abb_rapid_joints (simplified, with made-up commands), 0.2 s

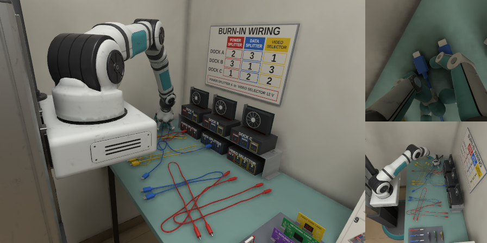R joints -43 72 68 -135 -16 -65, 574 556 812, 20 46 -87, -34 -80 -50, 39, tips 0 28 100, 22 -8 147, 16 22 108, -16 22 108, -23 -7 146. Torso joints 780. Base. Camera -40 -470 1305, 55 75 -36, 82 -58 6
MoveAbsJ [-43.3,72.4,67.7,-134.6,-16.5,-65.0], v10, fine, tool0;
g_MoveTo 38.9;
Set_thumb [0.0,27.7,100.0];
Set_index [22.4,-7.7,146.8];
Set_middle [15.8,22.1,108.1];
Set_ring [-16.3,22.1,107.9];
Set_little [-23.0,-7.3,146.3];
Set_torso [780.0];
Set_base [0.0,0.0,0.0];

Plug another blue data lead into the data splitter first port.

MoveAbsJ [-43.5,72.3,67.9,-134.5,-16.4,-64.9], v10, fine, tool0;
g_MoveTo 38.6;
Set_thumb [0.0,27.7,100.1];
Set_index [24.4,-6.3,148.0];
Set_middle [15.7,22.1,108.2];
Set_ring [-16.3,22.2,107.9];
Set_little [-22.9,-7.4,146.3];
Set_base [0.0,-0.1,0.0];
